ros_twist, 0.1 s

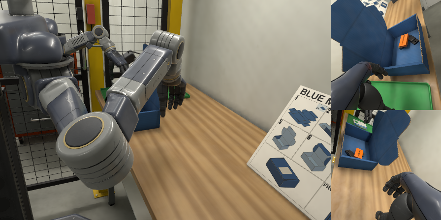R 397 -203 1024, 0 1 -100, 57 82 0, 46, tips 14 17 124, 21 78 125, 4 77 125, -13 77 122, -27 80 109. L 373 313 968, 6 2 -100, -54 84 -2, 81, tips 15 1 125, 24 -95 126, 7 -95 125, -10 -41 66, -21 -39 59. Base. Camera 113 -823 1321, 38 83 -40, 92 -39 6

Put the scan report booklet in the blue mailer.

right_twist: {linear: {x: 0.000, y: 0.000, z: 0.000}, angular: {x: 0.00, y: 0.00, z: 0.00}}
right_gripper: {position: 0.046}
right_thumb: {thumb_x: 0.000, thumb_y: 0.000, thumb_z: 0.000}
right_index: {index_x: 0.000, index_y: 0.000, index_z: 0.000}
right_middle: {middle_x: 0.000, middle_y: 0.000, middle_z: 0.000}
right_ring: {ring_x: 0.000, ring_y: 0.000, ring_z: 0.000}
right_little: {little_x: 0.000, little_y: 0.000, little_z: 0.000}
left_twist: {linear: {x: 0.041, y: 0.208, z: -0.066}, angular: {x: 0.16, y: -0.30, z: -0.68}}
left_gripper: {position: 0.090}
left_thumb: {thumb_x: 0.000, thumb_y: 0.015, thumb_z: 0.000}
left_index: {index_x: 0.000, index_y: -0.011, index_z: 0.000}
left_middle: {middle_x: 0.000, middle_y: -0.017, middle_z: 0.000}
left_ring: {ring_x: 0.000, ring_y: 0.000, ring_z: 0.000}
left_little: {little_x: 0.000, little_y: 0.000, little_z: 0.000}
cmd_vel: {linear: {x: 0.000, y: 0.000}, angular: {z: 0.00}}
